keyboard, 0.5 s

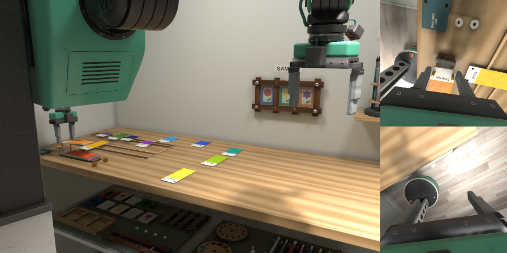R 260 103 641, 0 100 0, 66 0 -75, 110. L -544 356 1355, 5 99 -12, 51 8 86, 57. Base. Camera 424, 0 22 98, 100 1 0

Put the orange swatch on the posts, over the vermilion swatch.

L> d2 f31 s2 i7 j3 x10
